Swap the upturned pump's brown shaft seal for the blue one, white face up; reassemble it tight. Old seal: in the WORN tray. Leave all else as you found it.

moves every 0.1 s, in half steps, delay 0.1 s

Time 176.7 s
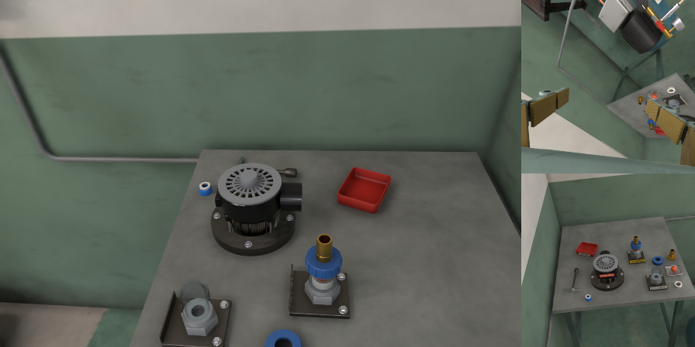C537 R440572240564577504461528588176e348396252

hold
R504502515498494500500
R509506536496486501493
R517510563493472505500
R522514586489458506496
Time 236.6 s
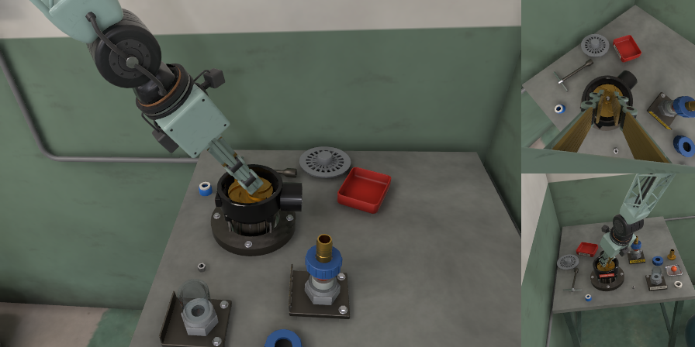C537 R486628406541588525551500414021e394456351

R500476498
R500468498
R500460500
R498462500
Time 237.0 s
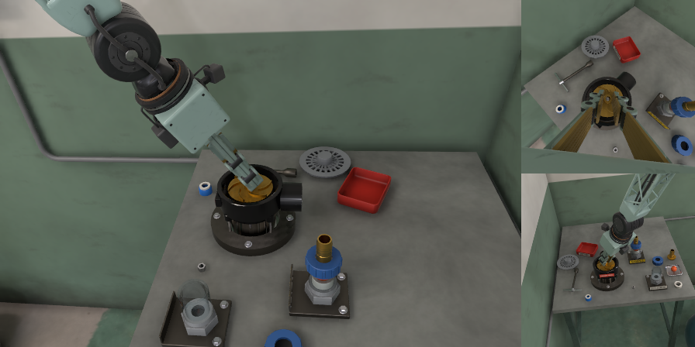C537 R486625406541588525551500414021e393454350

R500460500
R498464498
R498482500
hold
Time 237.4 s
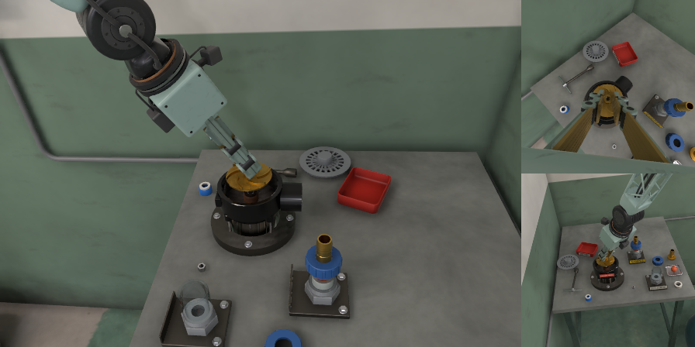C537 R486618406541588525551500414021e391449349

hold
hold
R503486482500502500500
R503476462500504500500
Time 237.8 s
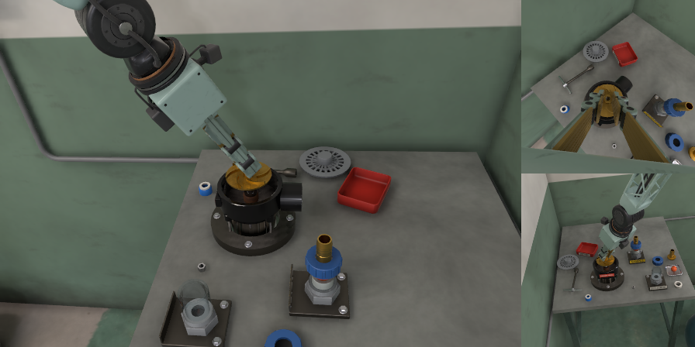C537 R486617405541588524551500414021e390448348

R505474434500506500500
R507484412500510500500
R509496392500512500500
R510504386500512502500
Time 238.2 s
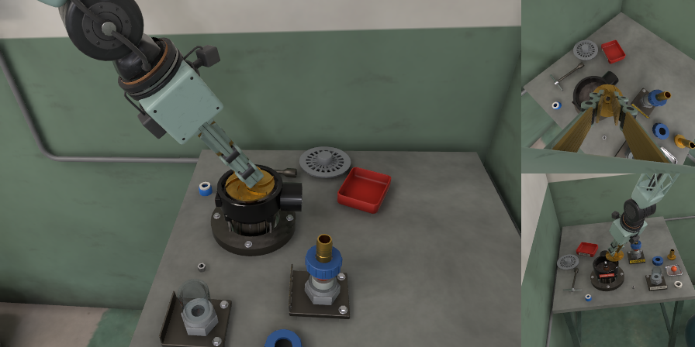C537 R487614388543587522545500411021e391443339

R511530396498512502500
R511560407498510502500
R507590436
R503602466500504500500
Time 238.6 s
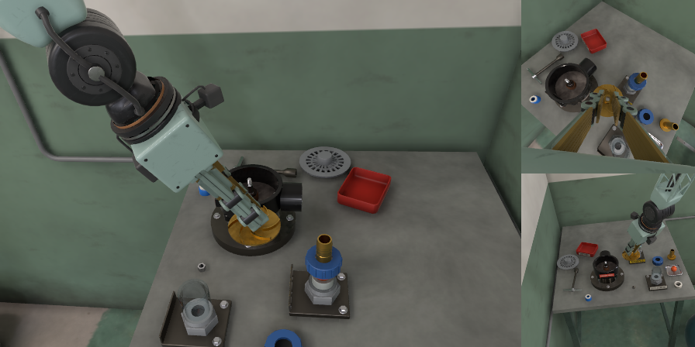C537 R489624371544588519540500408021e398447332

R502604484
R501590494
R498564500
R498544502
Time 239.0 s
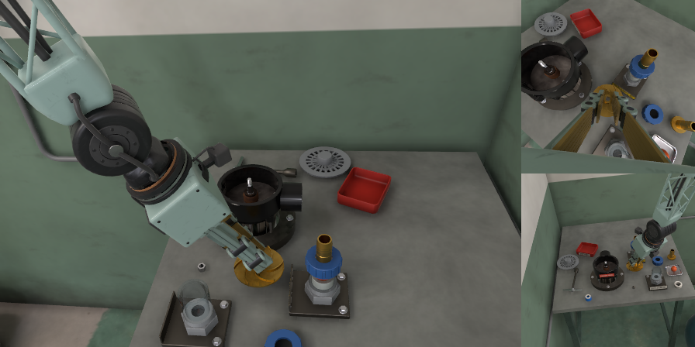C537 R489642369544588519538501408021e405459333

R498530502
R500524502
R500522500
R500518500500500498514
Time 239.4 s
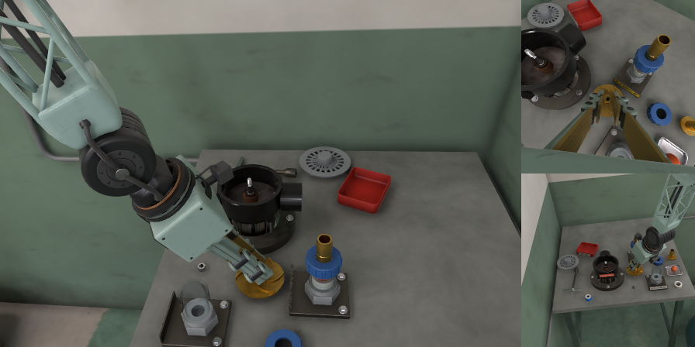C537 R489649369544588519538500408021e408465335

R500512500
hold
hold
hold
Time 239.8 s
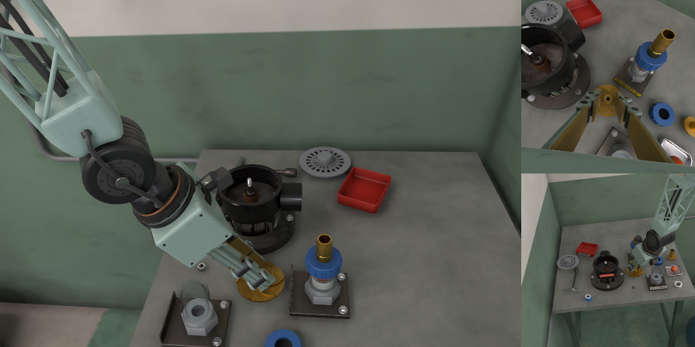C537 R489651369545588519538500408035e409468336

hold
R500480500500500502500
R500454500497500504500
R498424500494500511500
R497410504491498521500
R500400516488498531500
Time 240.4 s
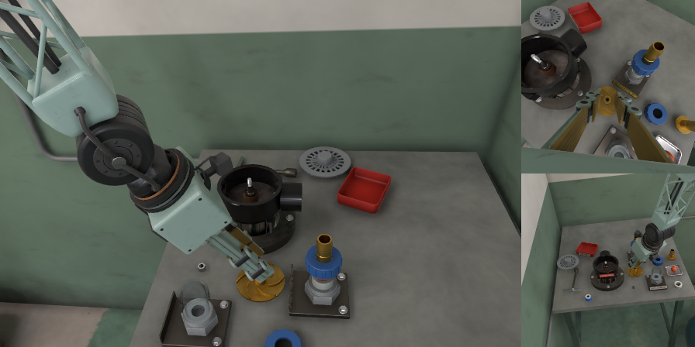C537 R489642369542589517538500408035e406461334

R500400530485496534508
R498414558485494534500
R496436582485492532515
R495464602488490527500
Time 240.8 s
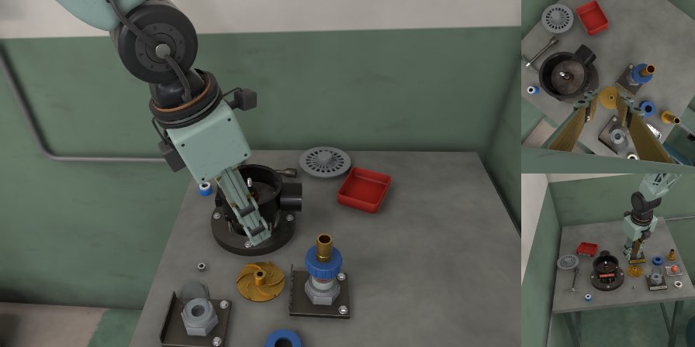C537 R488623375522597510541500409043e399451335

R496486611489488521508
R495500604491488517500
R497504594494490513500
R498508570497492510500
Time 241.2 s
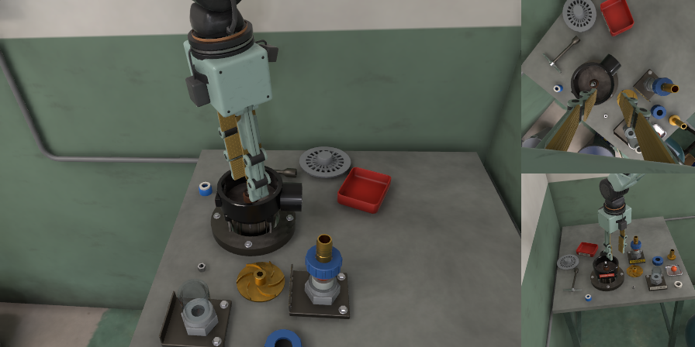C537 R487617398504600501548499412060e400466351

R499510548499494506500
R499510524
hold
hold
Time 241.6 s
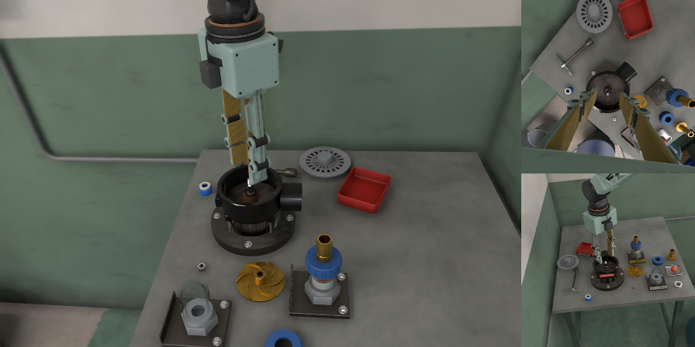C537 R487619407500600499551500414060e401472356

hold
hold
R500500500500500500500
R500510502500500500483
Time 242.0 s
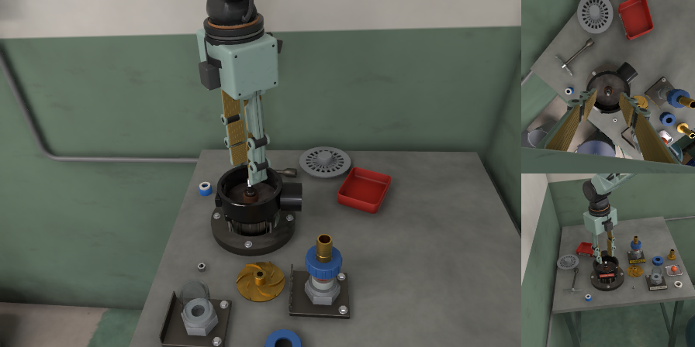C537 R487619407500600500551500414060e401472355

R500528502
R500540500500500500480
R500544498
R502542500
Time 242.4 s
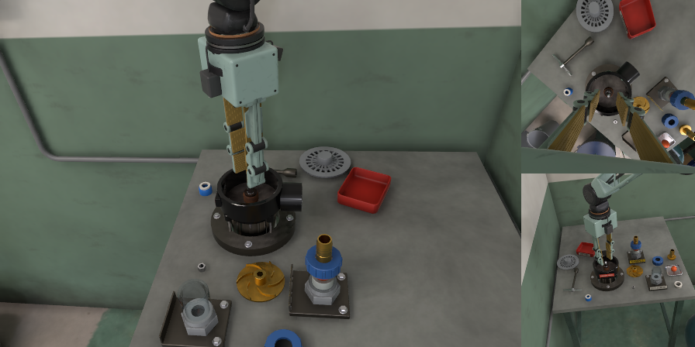C537 R487625407500600500551500414040e403476356

R502540500
R500540500
R498536500
R500524500
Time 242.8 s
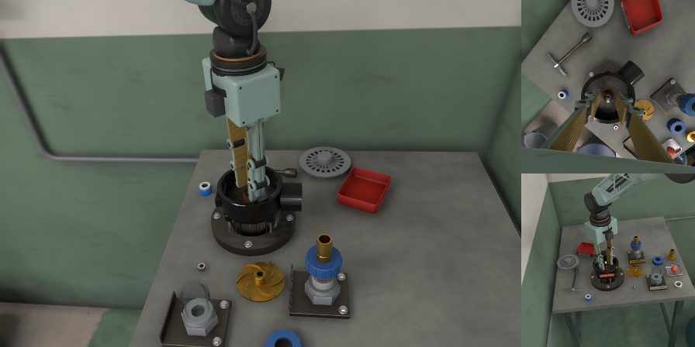C537 R487633407500600500551500414040e405481357

R500512500
hold
R500500500500500500460
hold
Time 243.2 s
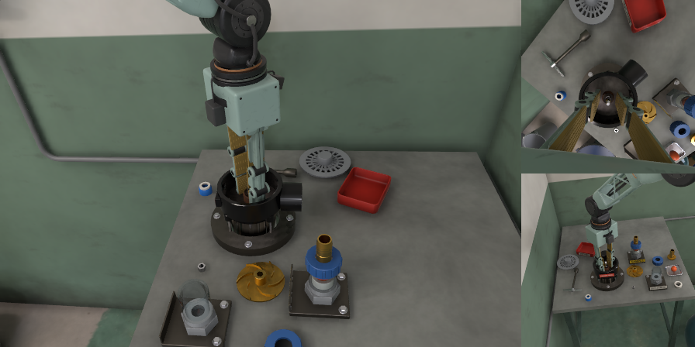C537 R487635407500600500551500414040e405482357

hold
hold
hold
hold
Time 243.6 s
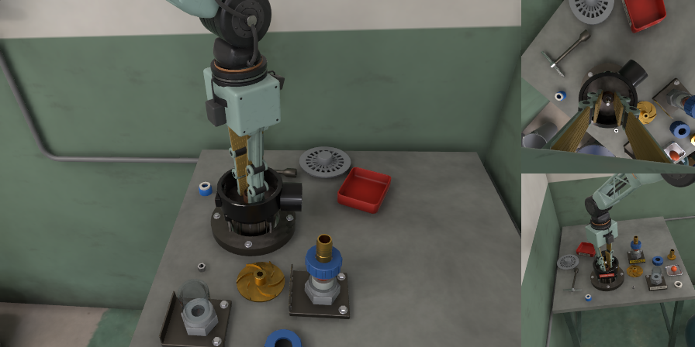C537 R487636407500600500551500414029e405482357

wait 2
R500492500
R498484500
R498476500
R500472500
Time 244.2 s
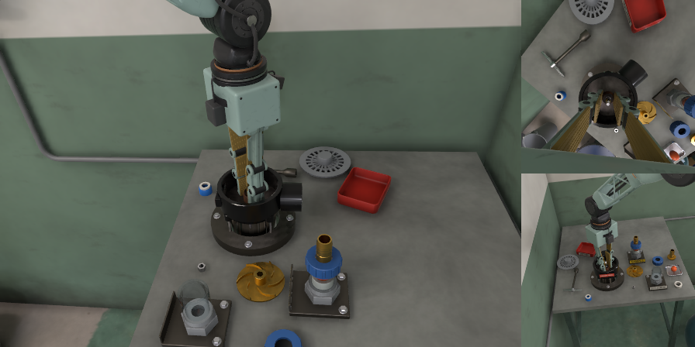C537 R487635407500600500551500414028e404481357

R500470500
R500458500
R500446500
R500446500
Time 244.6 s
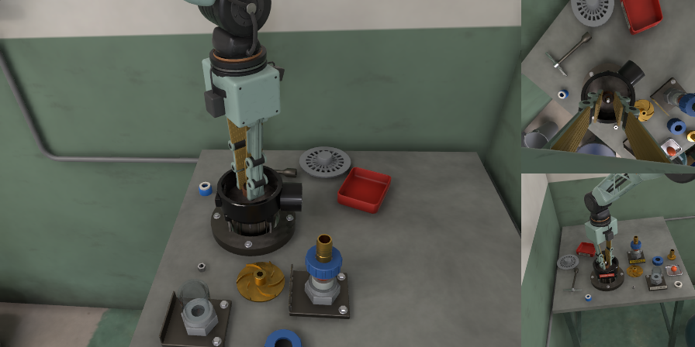C537 R487628407500600500551500414028e403476356

R500464500
R500476500
R500486500
hold
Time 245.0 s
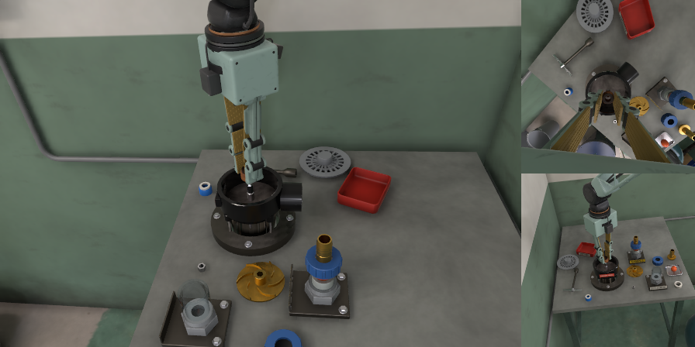C537 R487621407500600500551500414028e401473355

hold
hold
R516488504501500496500
R537478511503502494500
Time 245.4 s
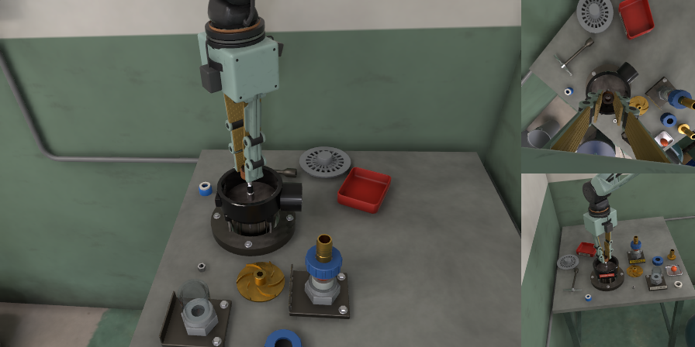C537 R488620407501600500551500414028e401473355

R566476522505502491500
R589490527508502487500
R604496533510502483500
R610498534511502481500
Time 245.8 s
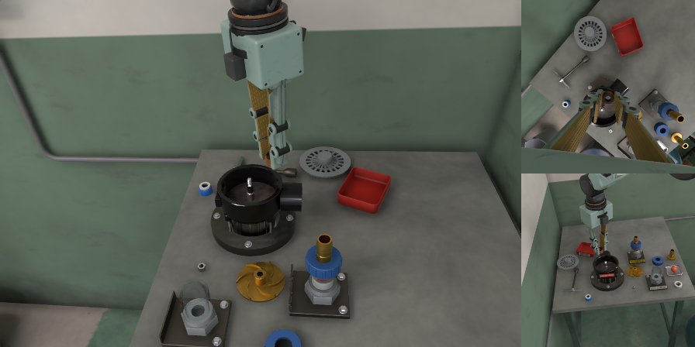C537 R504616412507600504550500413028e406482355

R614500537511502479500
R614504537511504477500
R614504537513504478500
R612508534514502476500
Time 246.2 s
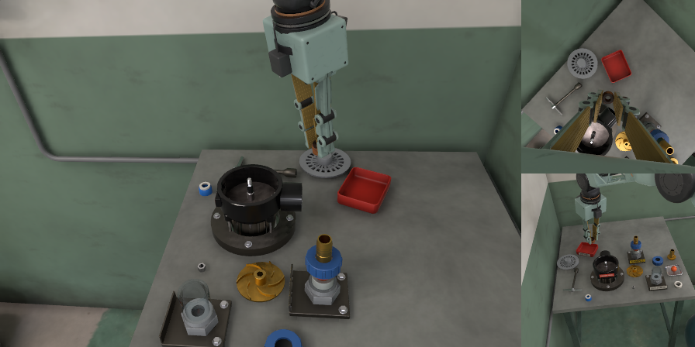C537 R527616419517598509548500412028e413502356

R606530533514502474500
R593556530516502470500
R565580524516502470500
R536584513514500472500
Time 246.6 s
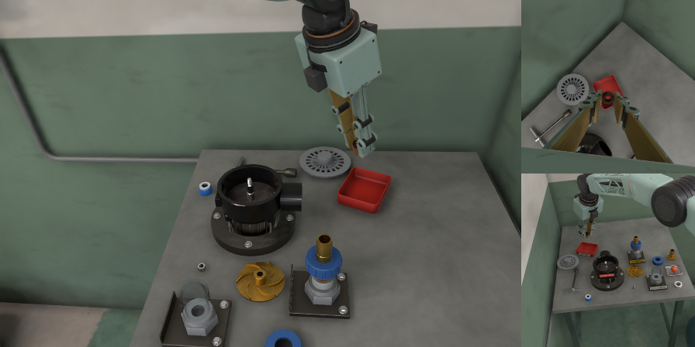C537 R544626424531593517547501412028e416520355

R513568506511500477500
R502548500506500485500
R496524499503500492500
hold
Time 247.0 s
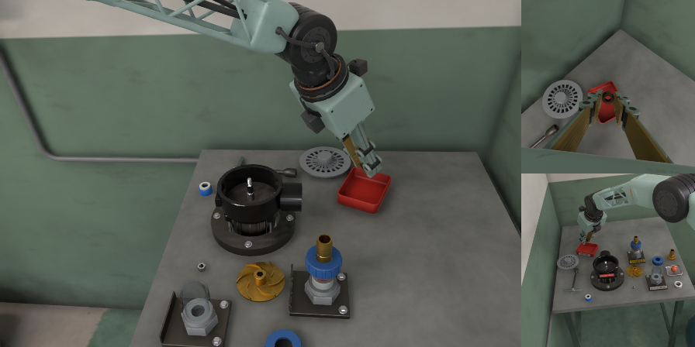C537 R546637425542588523547500412028e416514355

hold
R500498500
R502504500
R502520500
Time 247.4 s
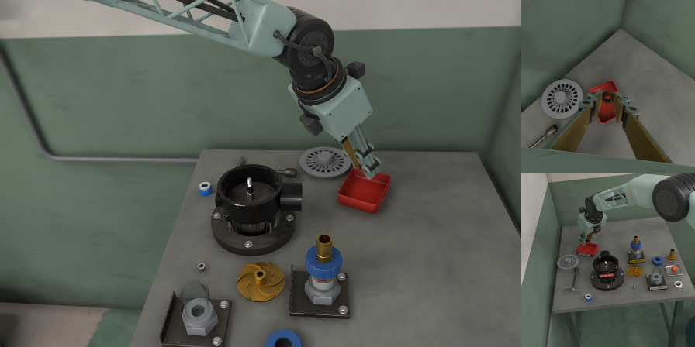C537 R546637425542588522547500412028e416515355

R502540498
R502556498
R502556500
R502542500
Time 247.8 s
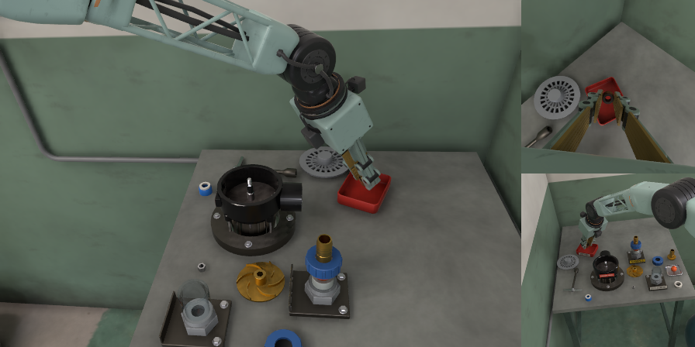C537 R547647425542588522547500412028e417523356

R500532500500500500510
R500514500
R500502500
hold
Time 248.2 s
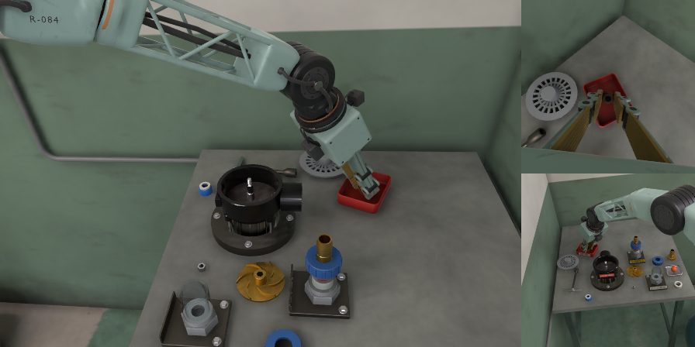C537 R547651425542588522547500412039e417526356

R500502500
hold
hold
hold
R500478500
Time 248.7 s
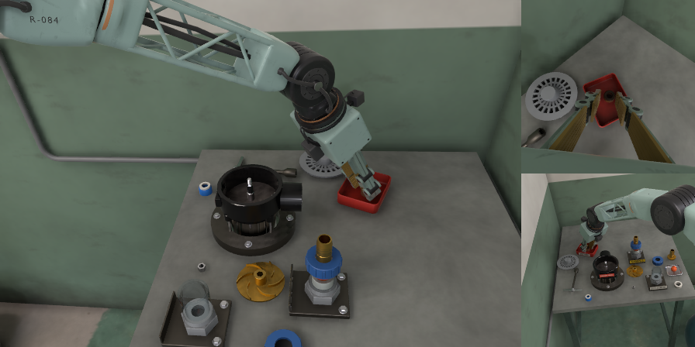C537 R547651425542588522547500412038e417527356

R500454500
R500422500497500504500
R496410499495500509500
R486400502492498513500
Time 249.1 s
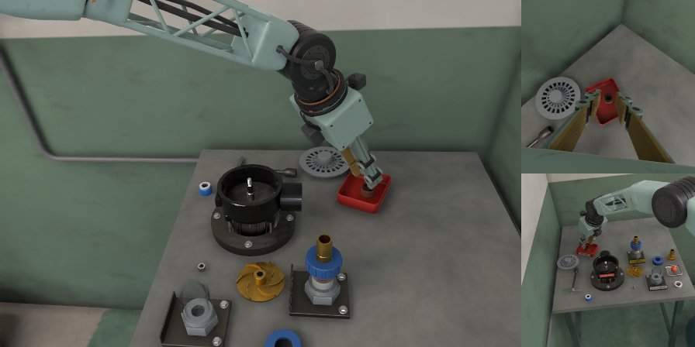C537 R547638425540589521547500412039e416518355

R469398504492496515503
R445412506490494517500
R420434509487490518506
R399462512487488518500
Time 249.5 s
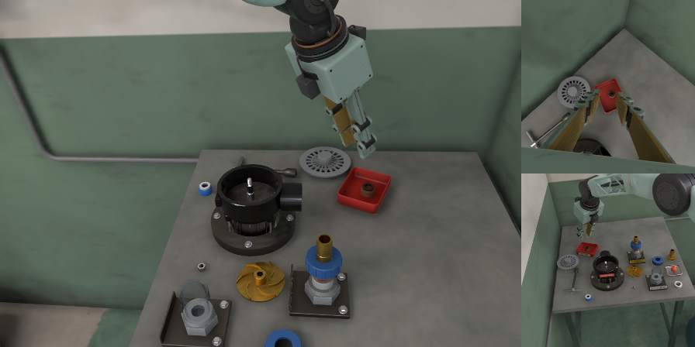C537 R536620426531594517551499414044e413504357

R391482513488486516503
R389496512488486514500
R387498514488484514503
R385500512488484516500
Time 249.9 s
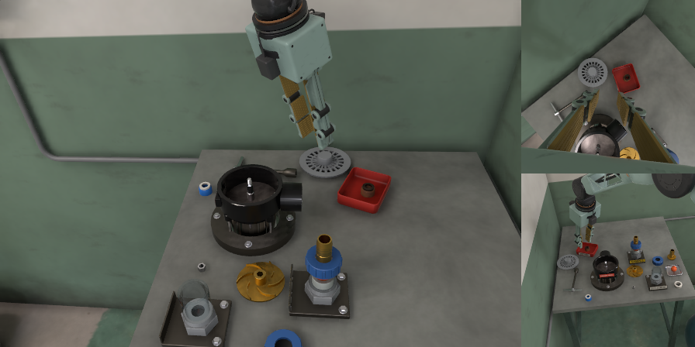C537 R514617429522597513560497420050e404486361

R385502512490484517503
R387502512490484517500
R387500512490484517503
R387500514488484516500
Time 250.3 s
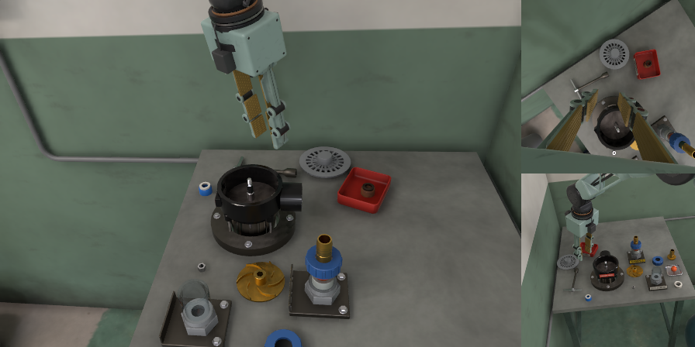C537 R494617431515598510567497426056e398477364

R387504512488484516503
R387510512490482515500
R393522511490482515500
R412548510490482513500
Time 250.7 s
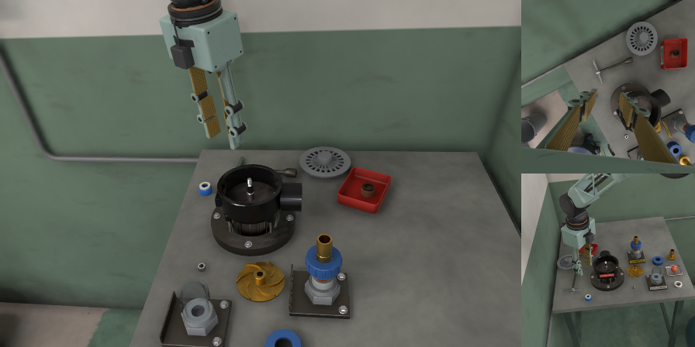C537 R471619433506600504576498435059e390469369

R434578509492484511500
R459596504495486509500
R480588501497490506500
R494568499500492502500
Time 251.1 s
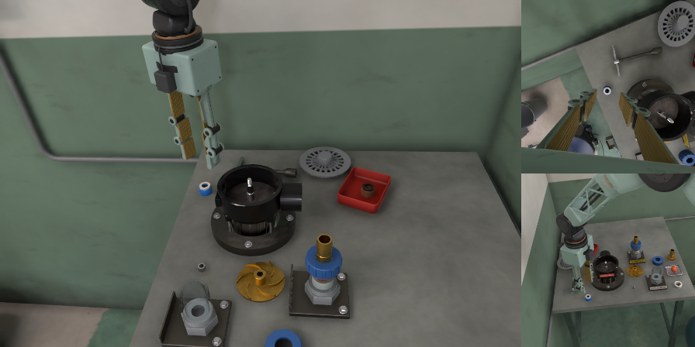C537 R459636435500600499583499444059e389477376

R500548500
R500524500502498500500
hold
hold
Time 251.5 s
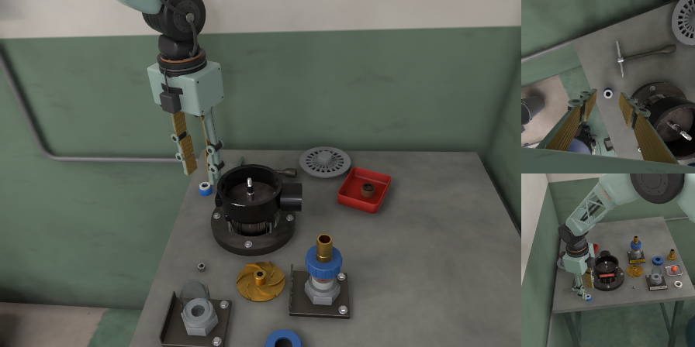C537 R459643435500600500584500446059e390481377

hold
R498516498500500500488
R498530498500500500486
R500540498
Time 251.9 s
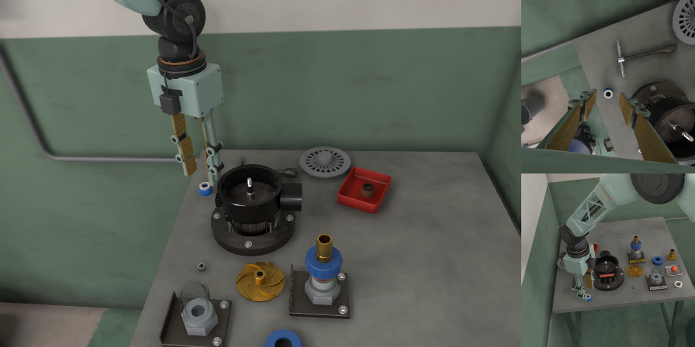C537 R459644435500600500584500446059e390482377

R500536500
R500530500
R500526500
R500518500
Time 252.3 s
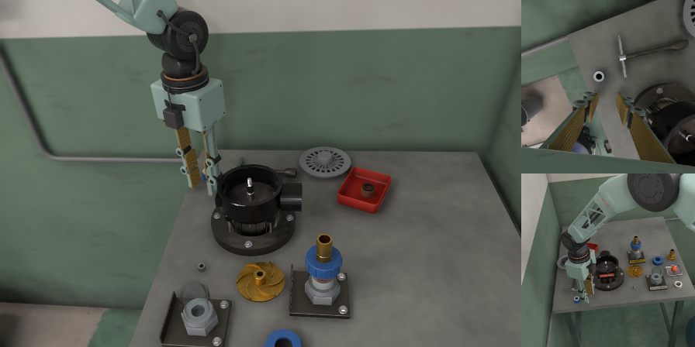C537 R459652435500600500584500446045e392488379

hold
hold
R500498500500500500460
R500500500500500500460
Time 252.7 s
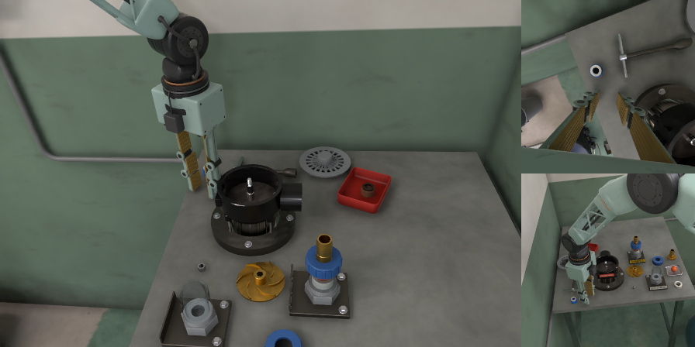C537 R459653435500600500584500446045e392489379

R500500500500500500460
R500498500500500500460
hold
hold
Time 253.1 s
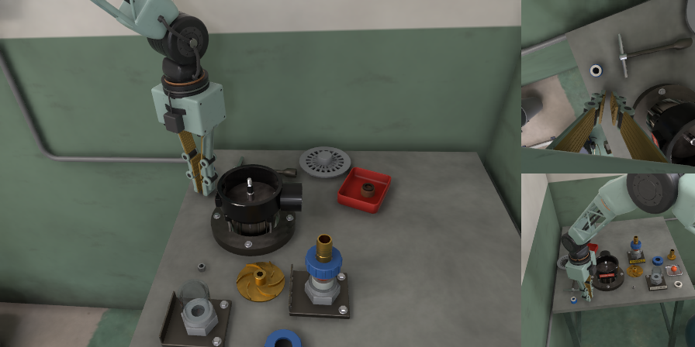C537 R459653435500600500584500446000e392489379

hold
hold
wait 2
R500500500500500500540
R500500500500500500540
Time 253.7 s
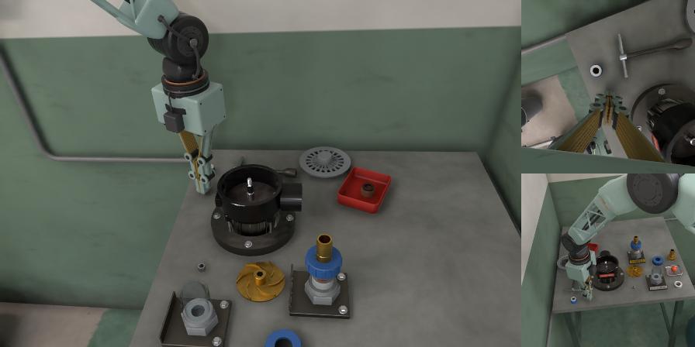C537 R459653435500600500584500446000e392489379

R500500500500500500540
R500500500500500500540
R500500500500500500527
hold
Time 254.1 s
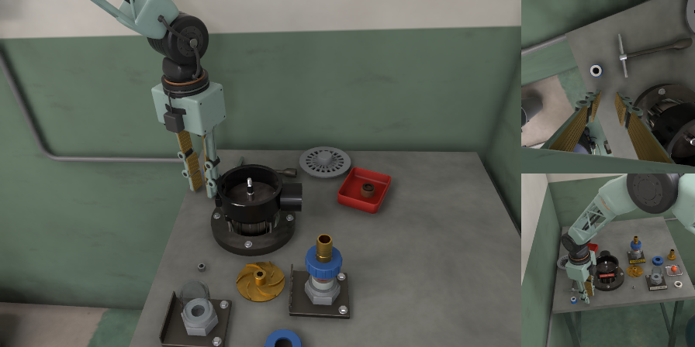C537 R459653435500600500584500446051e392489379

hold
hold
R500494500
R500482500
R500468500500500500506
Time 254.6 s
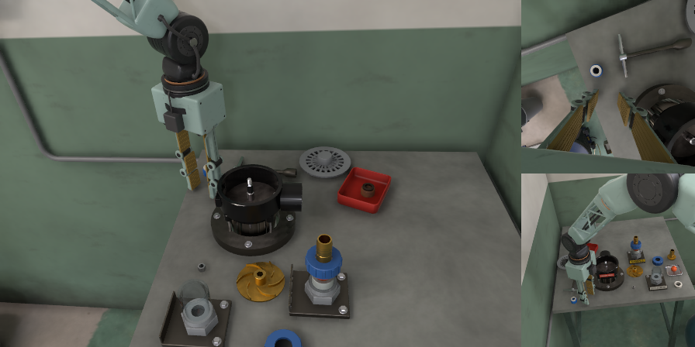C537 R459651435500600500584500446050e392487378

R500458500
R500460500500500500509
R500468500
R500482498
